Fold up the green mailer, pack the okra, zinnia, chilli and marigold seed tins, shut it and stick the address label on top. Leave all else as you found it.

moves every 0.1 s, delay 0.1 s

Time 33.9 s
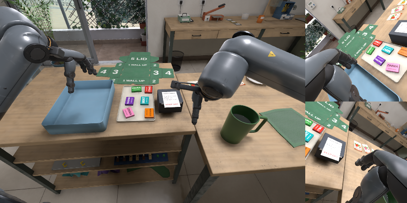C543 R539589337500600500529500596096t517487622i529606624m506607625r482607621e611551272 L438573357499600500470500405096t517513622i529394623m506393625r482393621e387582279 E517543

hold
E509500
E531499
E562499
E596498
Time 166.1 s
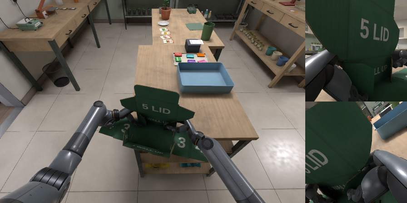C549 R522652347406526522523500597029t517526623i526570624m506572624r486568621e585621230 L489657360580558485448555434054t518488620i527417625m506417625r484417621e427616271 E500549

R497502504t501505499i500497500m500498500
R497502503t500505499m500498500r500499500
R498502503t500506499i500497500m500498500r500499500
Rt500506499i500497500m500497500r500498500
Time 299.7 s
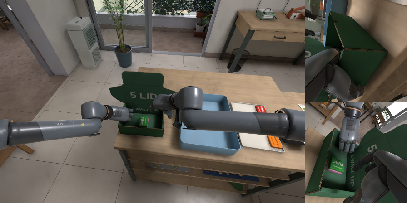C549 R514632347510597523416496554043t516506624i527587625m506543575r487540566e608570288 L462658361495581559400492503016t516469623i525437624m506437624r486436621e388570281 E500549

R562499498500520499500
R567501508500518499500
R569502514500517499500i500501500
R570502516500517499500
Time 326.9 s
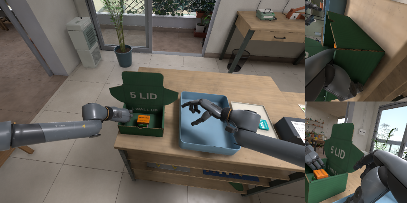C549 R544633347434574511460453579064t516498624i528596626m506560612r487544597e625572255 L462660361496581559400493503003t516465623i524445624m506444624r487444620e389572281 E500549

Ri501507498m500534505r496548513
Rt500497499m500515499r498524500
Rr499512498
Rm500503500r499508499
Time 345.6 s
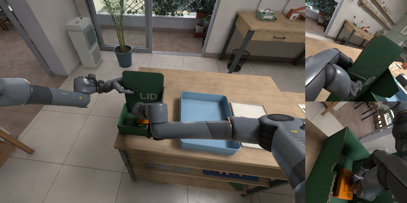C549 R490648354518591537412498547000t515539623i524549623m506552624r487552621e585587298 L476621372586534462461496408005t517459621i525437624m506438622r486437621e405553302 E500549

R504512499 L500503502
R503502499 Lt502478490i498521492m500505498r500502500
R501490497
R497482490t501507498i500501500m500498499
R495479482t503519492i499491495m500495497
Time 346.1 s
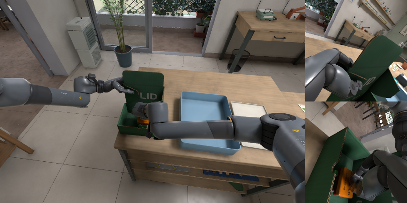C549 R490647353519592536412500548000t515540622i524554625m506552624r487552621e586585298 L476621372586534462461496408005t517459621i525437624m506438622r486440621e405553301 E500549

R496482476t504528485i499484492m500492495
R499484475t504524487i499486493m500493496
R509488477500500505500t503515493i499491497m500495498
R519491480500499511500t502506498i500496499m500497499
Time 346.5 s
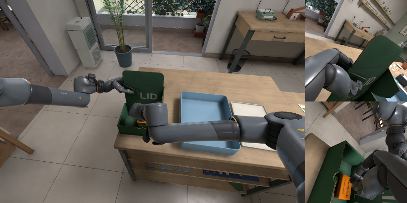C549 R489638344519591536412500548000t515546620i524552623m506552624r487552621e588584297 L476621372586534462461496408005t517459621i525437624m506439622r486440621e405553301 E500549

R526493481500499513500t501498500i500500501m500499500 Lt501478490m500505498
R529494481501499513500t500495501i500502500m500501500e541495465
R529494483501499513500i500501501
R528495486500498513500i500501500
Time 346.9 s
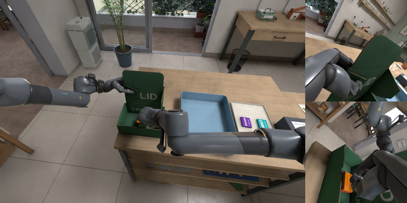C549 R499634334500593537413482546000t516542621i524554624m506553624r487552621e609583280 L476621372586534462461496408005t517459621i525437624m506439622r486440621e405553301 E500549

R528495491498494511500
R528495496497490510500t500493502i500499500m500499501
R527494501496489509500t500496502i500498501m500498501
R527495503496489509500i500498500
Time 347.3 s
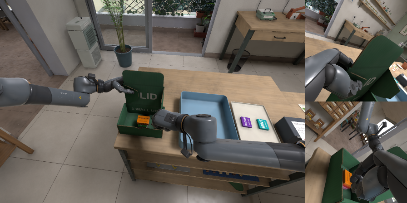C549 R509631330483592534413470540000t515540622i524555625m506553624r487552621e618576270 L476621372586534462461496408005t517459621i525437624m506439622r486440621e405553301 E500549

R527494504496488509500t501501501 Lt500479491i498521492m500506498
R527494504496488509500t501503500
R526493506496488509500t501504500
R523492510496488509500m500499499
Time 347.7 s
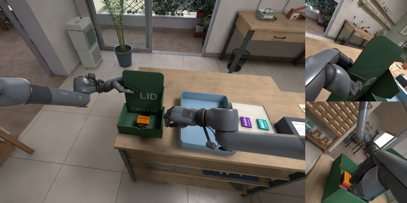C549 R520629331466591525412460527000t516538623i524552625m506552625r487552621e623559267 L476621372586534462461496408005t517460622i525438624m506439622r486440621e405553301 E500549

R516489522497486504500t502512495i499492497m500496497
R508488530498484498500t504524489i499485493m500492495
R503492522498488497500t504526487i499483492m500492496
Rt503517493i499489496m500495498
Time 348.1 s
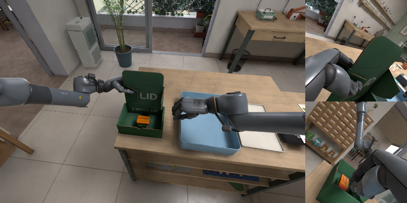C549 R527624338456589514411455510000t516543622i524551624m506550624r487552621e619547277 L475621372586534462461495408005t517460622i525438625m506439622r486440621e405553301 E500549

Rt502508497i499494498m500498499
Rt501499500i500498500m500499500 L500503499
Rt500497500i500499500m500501500
R499501502i500500499
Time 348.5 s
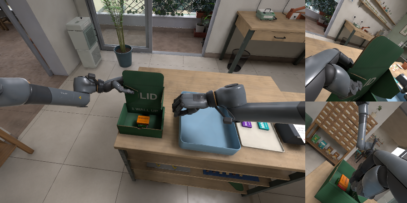C549 R528623340457590511410456507000t516542622i524552625m506550624r487552621e617546279 L475621372586534462461496408005t517460622i525438625m506439622r486440621e405553301 E500549

R498497502500500499500i500500499 L500504498503501500500
R495488501499501499500 L499505492509501500500m500506496
R493482501499501499500i500499500m500499500 L498506488513501499500
R493480502499501499500 L497507487515501498500
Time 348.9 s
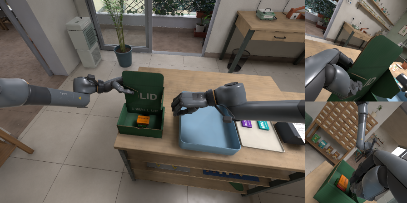C549 R527621340458590511410457508000t516540622i524552624m506551624r487552621e617544279 L475621371586536464461501408005t517460622i525438625m506440622r486440621e403553300 E500549

R493481502499500499500t501501500 L497508488515501498500
R493482502498500499500 L497509489515500499500
R492482502t501502500 L497509489515500499500e491507491
R489482502499500499500 L497509488515501499500
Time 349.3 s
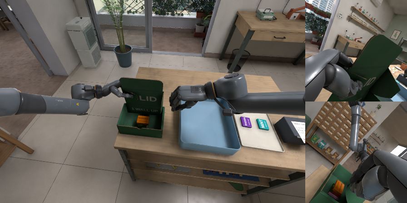C549 R523612341459591509409459509000t516540622i524552625m506550624r487552621e616538279 L475622366587541473461525411005t517460622i525437625m506440621r486440621e397556295 E500549

R482483503498500498500i500498500 L497511488515501498500t499479491
R474484503496500496500t501502500i500498499 L497513488516501498500
R468486503494500494500 L497514488516500498500
R464487503494500494500 L497515489517500499500
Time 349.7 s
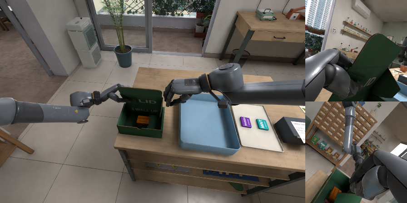C549 R517605341462592506408462511000t516540623i524551625m506550624r487552621e613535283 L474624362588543481461543419005t517460622i525437625m506440621r486440621e394560292 E500549

R462489504495500494500 L497515490517500499500
R460490505495500495500 L500516487516501499500t504474487i498519493m500503501
R457494505495500496500 L505516488512502499500
R456500507 L510513493506502500500
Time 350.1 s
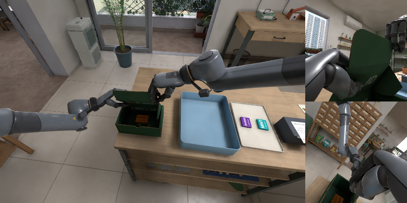C549 R500600341471596498405472514000t517540623i524551624m506549624r488536613e599526295 L470627357590544495464565433006t516460622i525438624m506438622r486440621e392567287 E500549

R457508507 L512507497
R461512507 Lt504475487i498520492m500505498r500505498
R469510504 L502502498
R484504502
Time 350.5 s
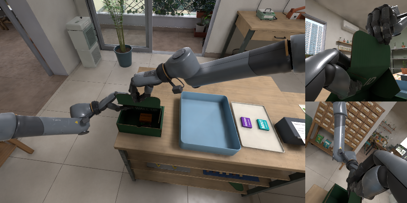C549 R484603343472596496405473514000t517540623i524551624m506549624r487551621e589527302 L473629356590544495464567435005t516459622i525437625m506438623r486440621e392567287 E500549

hold
hold
R501501500 Lt504476488r500503499
R500497500
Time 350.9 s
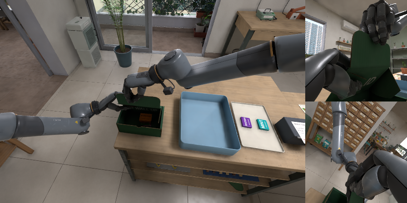C549 R480604343472596497405473514000t517540623i524551624m506550624r487551621e586529304 L473629356590544495464567435005t516459622i525437625m506438623r486441620e392567287 E500549

R500490499
R500483498
R500478498
R500481498
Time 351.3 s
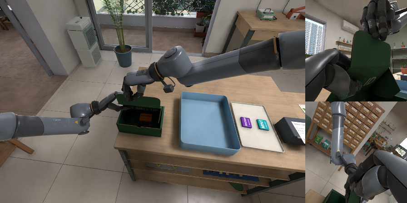C549 R480600343472596497405473514000t517540623i524552624m506550624r487551621e587526303 L473629356590544495464567435005t516459622i525437625m506438623r486441620e392567287 E500549

R500490499
hold
hold
hold
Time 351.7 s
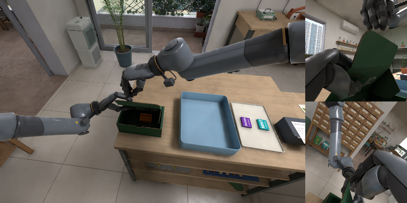C549 R480595342472596497405473514000t517540623i524552624m506550624r487551621e587522301 L473629355590544495463567435005t516459622i525437625m506438623r486441620e392568287 E500549

hold
hold
R501500499
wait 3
R500518513500501500500 L501502498
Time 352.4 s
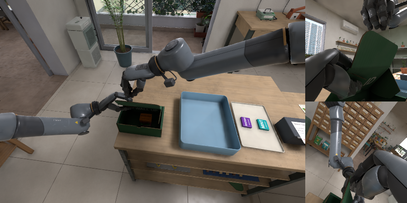C549 R480595342472596497405473514000t517540623i524552624m506550624r487551621e587522301 L473629355590544495463567435005t516459622i525437625m506438623r486441620e392568287 E500549

R499533523500502500500
R498530514 L501503499
R498517496
R497513481502500499500
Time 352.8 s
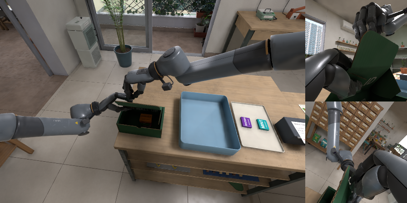C549 R480604348472596497405473516000t517540623i524552624m506550624r487551621e584530305 L473629355590544495463567435005t516459622i525437625m506438623r486440621e392568286 E500549

R496513473504500498500
R494517467509500495500
R493520464514500493500
R494522469514500493500 L500499501
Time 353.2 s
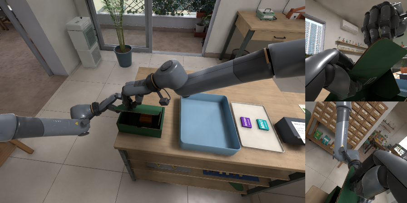C549 R478612336477597506404476514000t517540623i524551624m506550624r487551621e585530305 L473630354589544494463567435005t515460622i525439624m506439623r486440621e392568287 E500549

R496522477511500495500
R498524483509501496500t502513495i499492497m500497498
R498526487510501495500t504524489i499485493m500493496
R499532495515501493500t505529485i498482491m500491495 Li499515494m500504498
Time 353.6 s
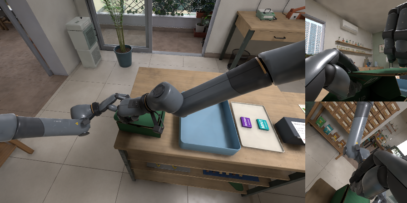C549 R476619328483596521403481511000t516541622i524551624m506550624r487551621e583531306 L473630355589545494463567435005t514461622i525441624m506439623r486439621e392568287 E500549

R500534504519502492500
R501529511517502492500
R502521515513502493500e477505507
R503517518512502494500e479504505
